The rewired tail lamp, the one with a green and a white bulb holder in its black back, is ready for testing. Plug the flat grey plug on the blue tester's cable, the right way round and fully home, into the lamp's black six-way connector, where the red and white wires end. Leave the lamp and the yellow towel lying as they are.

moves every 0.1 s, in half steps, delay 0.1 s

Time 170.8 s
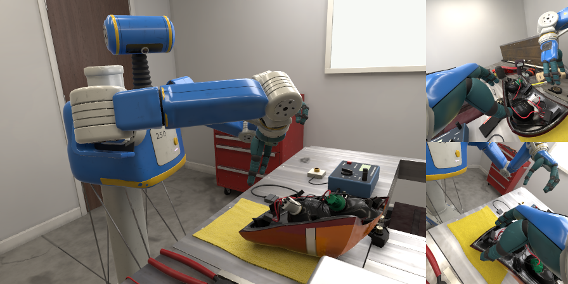C516 R523566409474596499531510594075t515503626i521592626m504594625e450519375 L554550467489583445435536567070t515493625i521410626m504407625e537577570

R510506498t500499500m500498500 L483550528528536468500t500499500i500504500m500505500
R510506498t500510500i500494500m500494500 L481546529526536468500t500495500m500502500
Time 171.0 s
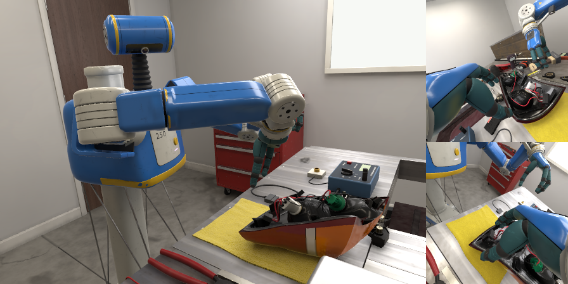C516 R524567409474596498531510594076t516502625i521591626m504594625e452520375 L553556470494589455448536578069t515493625i521409626m504409625e537576574

R512508498t500503500i500497500m500496500 L481546529525538469500t500504499i500501499m500503500
R509508496t500501499 L482544531523540470500t500496500i500502500m500502500
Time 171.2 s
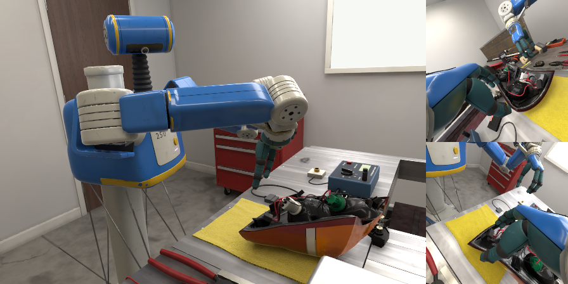C516 R525568408474596498531510594074t516503625i521591626m504592625e453520375 L551562473499594465464533587063t515490625i521413626m504412625e536575577

R509506496t500498500i500499500m500498500 L483540532521542471500t500502500m500503500
R510506498t500510500i500492500m500495500 L480538531519544471500
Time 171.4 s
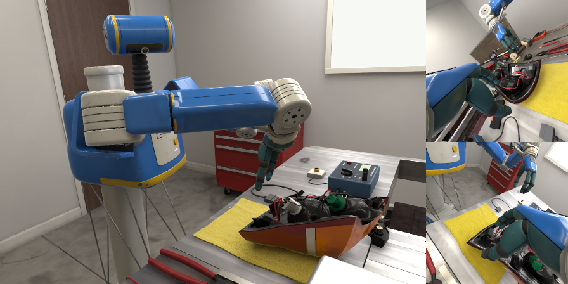C516 R527569408474596498531510594068t515506625i521588626m504589625e454521376 L550567476505596472480528594062t515490624i521414625m504413625e535574580

R510508498t500502500i500499500m500499500 L480538531518544474500
R510508498t500512500i500494500m500496500 L481536533516546475500
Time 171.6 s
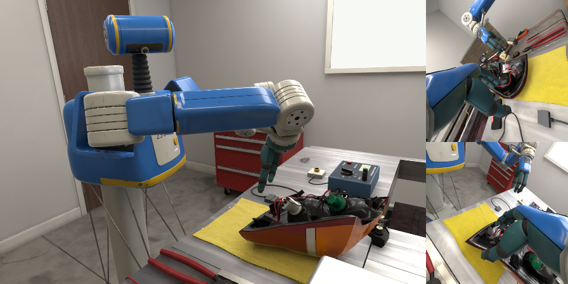C516 R528570408474596498531510595066t515506625i521586626m504588625e455522376 L548571480512597478499522597061t515490625i521415626m504414625e534573583

R509508496t500498500i500499500m500499500 L481532533511548474500
R509506496t500506499i500494499m500496499 L481532529510546475500
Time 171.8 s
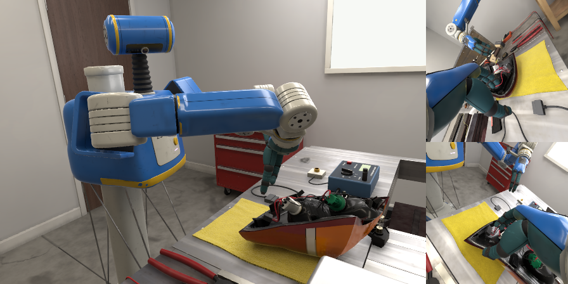C516 R529571407474596499531510594061t515510625i521585626m504587625e456522376 L546576483518597481517516597062t515491625i521415626m504414625e533573585

R510506498t500497499i500501500m500498500 L482534526508544477500e489512511
R510506498 L485536517506538483500
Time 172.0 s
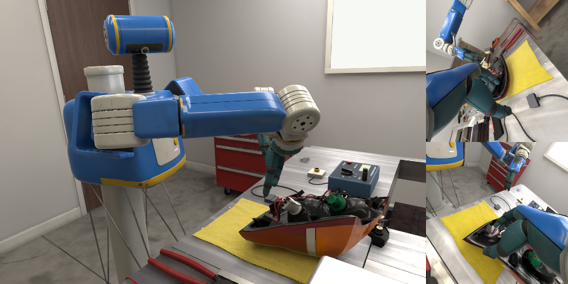C516 R530572407474596499531510594056t515512625i521582626m504585625e458523377 L545579486524595481535510593062t515491625i521415626m504414625e531574588

R509506496 L490540508505532485500
R507506497 L497546497505522490500
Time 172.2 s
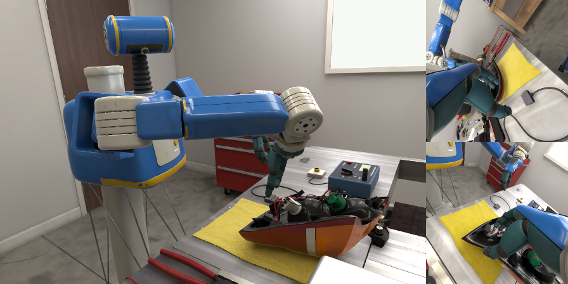C516 R532573406474596498531510594056t515512624i521582626m504583625e459524377 L543583488527594479549505587062t515491625i521415626m504414625e530576589

R506506498 L499552487502516493500
R506502498 L504550481
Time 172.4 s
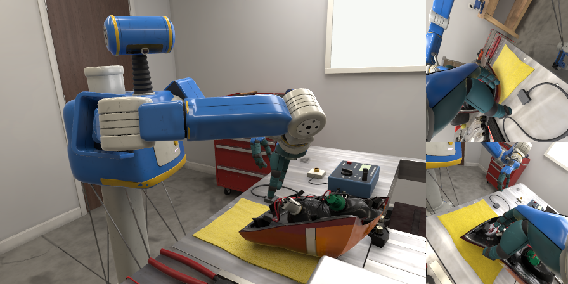C516 R533574406474596498531510594058t515511624i521583626m504583625e460524378 L543589488530593478557501582062t515491625i521415626m504414625e529577589

R506502498 L507546478
R504502500 L505538481
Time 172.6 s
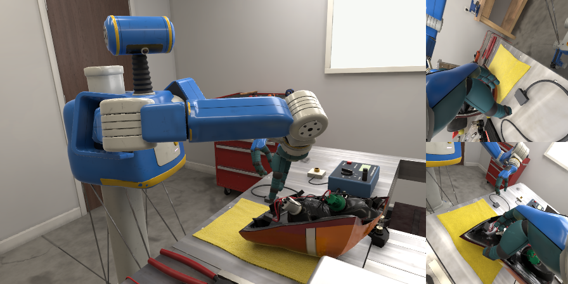C516 R534575406474596498531510594058t515510624i521583626m504583625e461525378 L543594486530593477560500580062t515491625i521415626m504414625e528580588

R503502501 L505530485
L501516491
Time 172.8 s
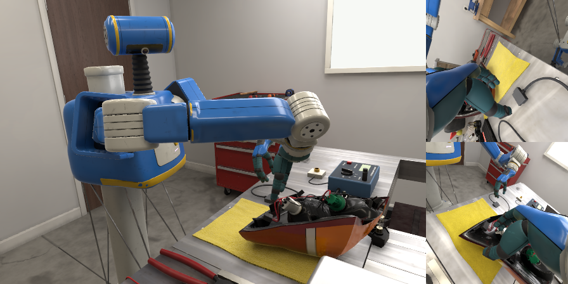C516 R534575405474596498531510594058t515510624i521583626m504583625e461525378 L544599484530593477560500580062t515491625i521415626m504414625e528582586

R498498501
hold
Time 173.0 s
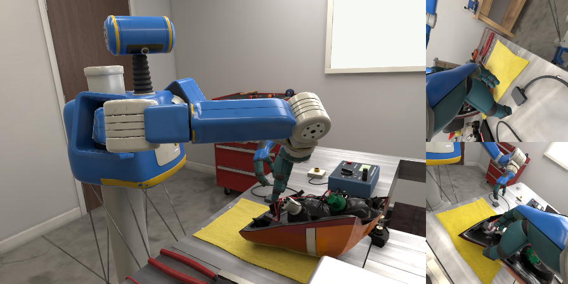C516 R535576405474596498531510594058t515510624i521583626m504583625e462525378 L545601483530593477560500580062t515491625i521415626m504414625e528583585

hold
hold
hold
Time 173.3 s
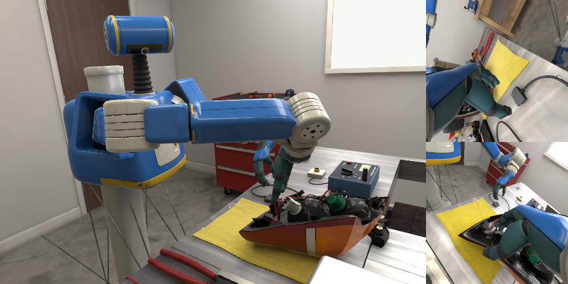C516 R535576405474596498531510594058t515510624i521583626m504583625e462525378 L545601483530593477560500580062t515491625i521415626m504414625e528583585

R498496501 L497494503
R497496499
hold
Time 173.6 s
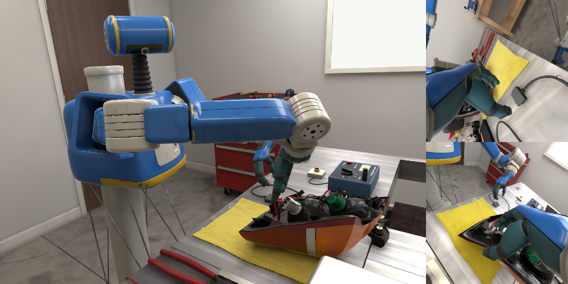C516 R535576405474596498531510594058t515510624i521583626m504583625e462525378 L545601483530593477560500580062t515491625i521415626m504414625e528583585

R498498501
hold
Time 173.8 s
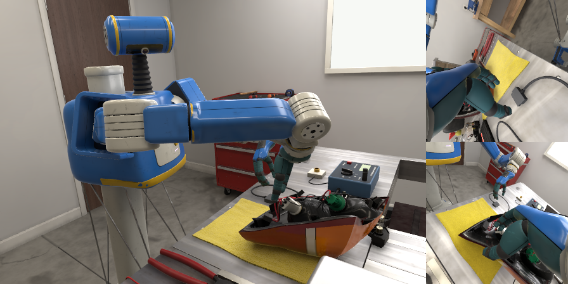C516 R535576405474596498531510594058t515510624i521583626m504583625e462525378 L544601483530593477560500580062t515491625i521415626m504414625e528583585

L498500501
R499500503 L498510501
R499504503 L496522500
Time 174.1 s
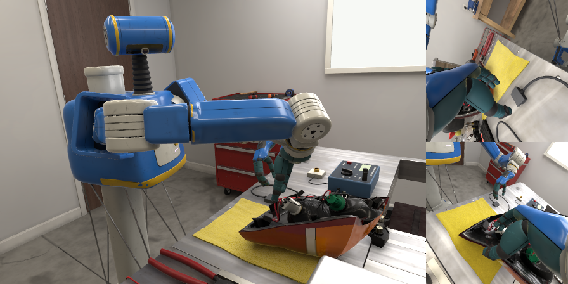C516 R535576405474596498531510594058t515510624i521583626m504583625e462525378 L544601483530593477560500580062t515491625i521415626m504414625e528583585

R498506501 L494532500502500499500
L494538500t500501500
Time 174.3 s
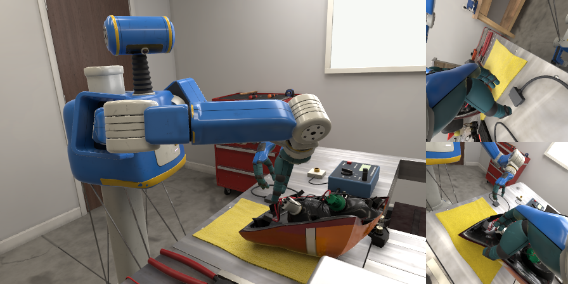C516 R535577405474596498531510594058t515510624i521583626m504583625e462526378 L544606483530593478560500580062t515491625i521415626m504414625e526585586

R498502501 L496540500t500497500i500502500m500502500
L496540500500502500500t500499500
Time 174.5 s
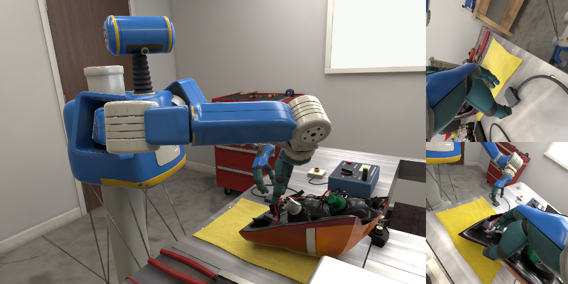C516 R535577405474596498531510594058t515510624i521583626m504583625e462526378 L544609483530593478560500580062t515492625i521415626m504414625e526586586

R499500503 L496534501t500493500i500504500m500503500
R499502503 L498526501t500501500i500499500m500501500
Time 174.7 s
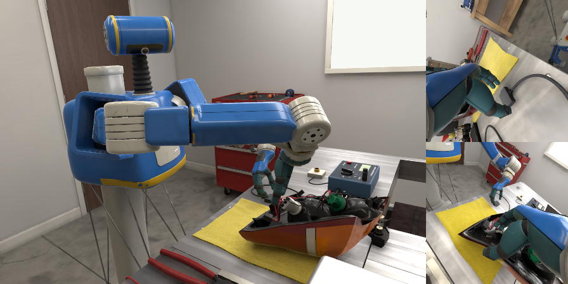C516 R535577405474596498531510594058t515510624i521583626m504583625e462526378 L543614482530593478560500580059t515490625i521416626m504416625e524587586

R498504501 L500518500t500501500i500499500
R498506501 L500512500
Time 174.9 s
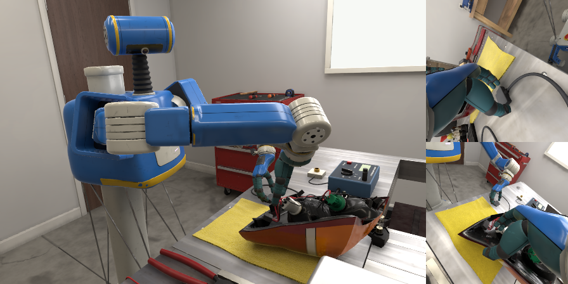C516 R535578405474596498531510594058t515510624i521583626m504583625e462526378 L543616482530593478560500580056t515488625i521417626m504417625e523589586

hold
hold
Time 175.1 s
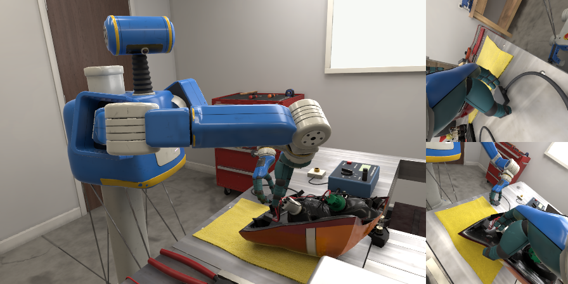C516 R535579405474596498531510594058t515510624i521583626m504583625e462527378 L544617482530593478560500580058t515490625i521416626m504417625e523589586

hold
Lt500489500i500511500m500512500
hold
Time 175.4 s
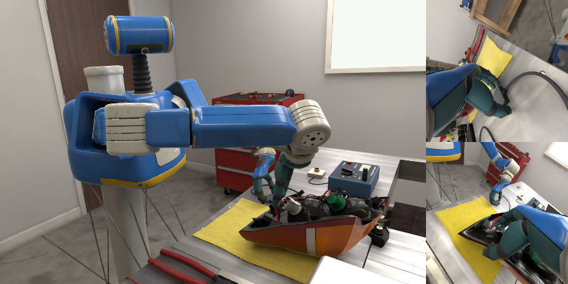C516 R535579405474596498531510594058t515510624i521583626m504583625e462527378 L544617482530593478560500580059t515490625i521416626m504417625e523589586

Lt500489500i500511500m500512500
Lt500502500i500512500m500504500
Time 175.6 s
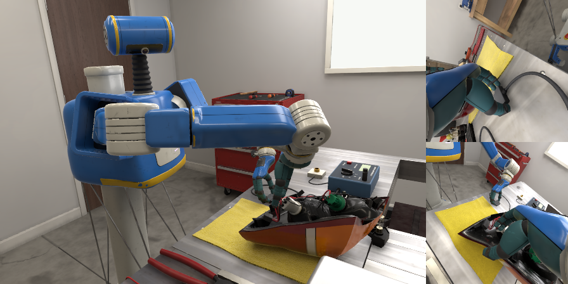C516 R535579405474596498531510594058t515510624i521583626m504583625e462527378 L544617482530593478560500580045t515484625i521423626m504425626e523589586

Lt500489498i500507499m500504499
Lt502476494i500512496m500507497
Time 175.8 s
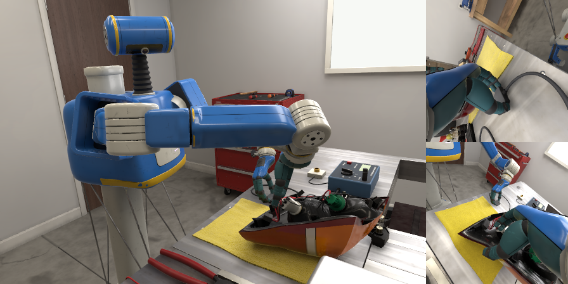C516 R535579405474596498531510594058t515510624i521583626m504583625e462527378 L543617482530593478560500580043t515484625i521426626m504426626e523589586

Lt503464490i500516495m500508497
L498500501t503467491i500517495m500509497
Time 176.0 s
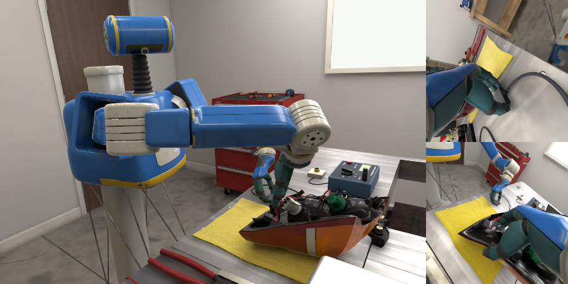C516 R535579405474596498531510594058t515510624i521583626m504583625e462527378 L544617482530593478560500580041t515483625i521427626m504427626e523589586

L498490501t502467490i500520494m500513496
L497478499
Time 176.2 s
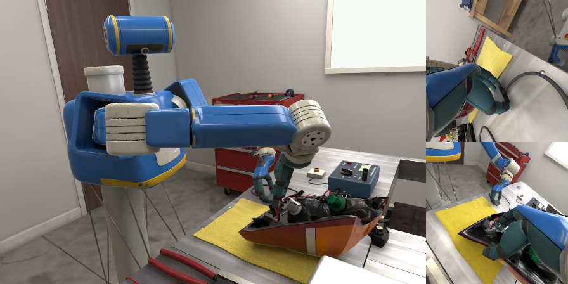C516 R535579405474596498531510594058t515510624i521583626m504583625e462527378 L544618482530593478560500580040t515482624i521427625m504426625e523589586

L496462495501498502500
L492452486500496504500
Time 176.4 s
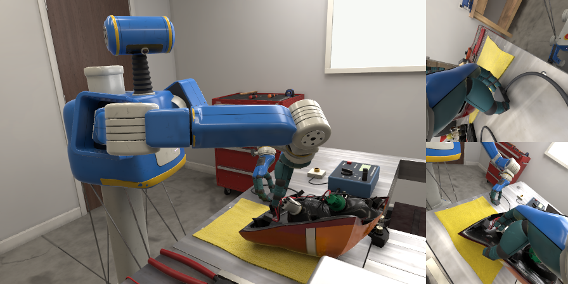C516 R535579405474596498531510594058t515510624i521583626m504583625e462527378 L544616482530593478560500580040t515482624i521427625m504427625e523589586

L488442475498496507500
L484436463498494511500
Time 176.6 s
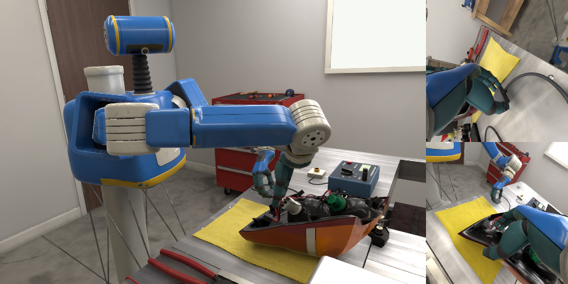C516 R535579405474596498531510594058t515510624i521583626m504583625e462527378 L543611481529593478559500581040t515482624i521427625m504427625e525587585

L479430450498490516500
L474430439496488519500
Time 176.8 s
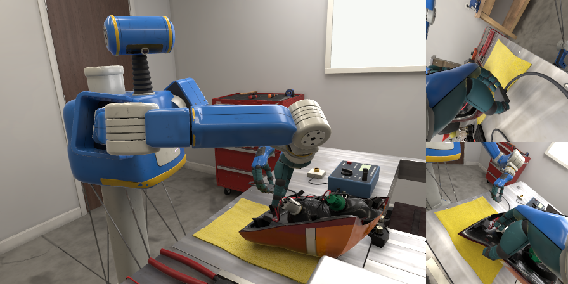C516 R535579405474596498531510594058t515510624i521583626m504583625e462527378 L541604477525594478558503582040t515482624i521427625m504427625e528586580

L469434431497486520500
L467440427495486521500
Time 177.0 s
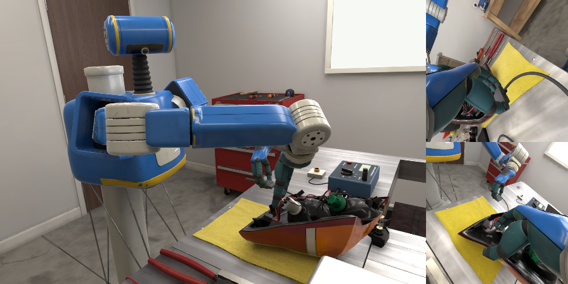C516 R535579405474596498531510594058t515510624i521583626m504583625e462527378 L539597471520596478553508584040t515482624i521427625m504427625e532584574

L467450427496486523500e515498421
L467460427496484523500
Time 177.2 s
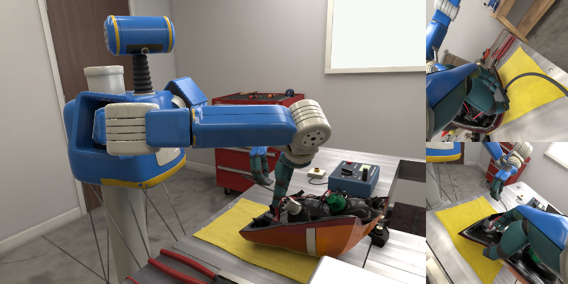C516 R535579405474596498531510594058t515510624i521583626m504583625e462527378 L535591463513597478548513587040t515482624i521427625m504427625e535583565

L467472425496484523500
L467484425496486523500
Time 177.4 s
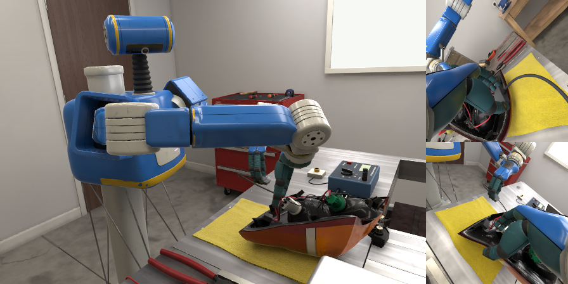C516 R535579405474596498531510594058t515510624i521583626m504583625e462526378 L532587454506597478541518589040t515482624i521427625m504427625e536583557

L468490429495486521500
L471494436495486519500
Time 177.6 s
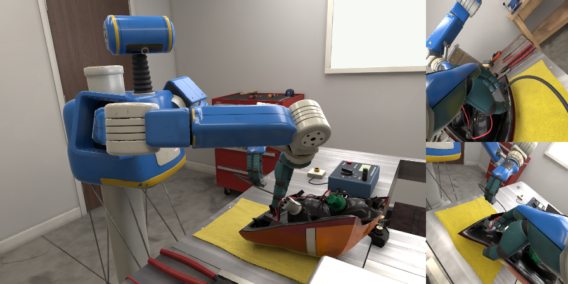C516 R535579405474596498531510594058t515510624i521583626m504583625e462526378 L528585446499597477535522591040t515482624i521427625m504427625e536583550

L475496447496488517500
R499496503 L482498458497490514500
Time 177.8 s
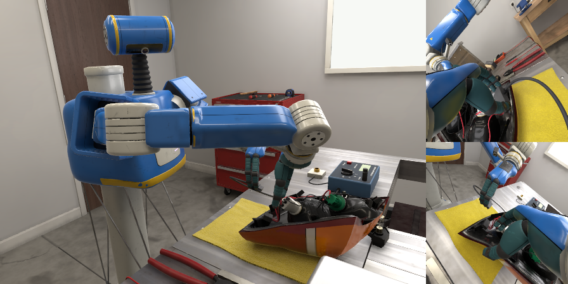C516 R535579405474596498531510594058t515510624i521583626m504583625e462526378 L525585439493597475528526592040t515482624i521427625m504427625e535584544

L487498473497494510500
Lt504468490i499520495
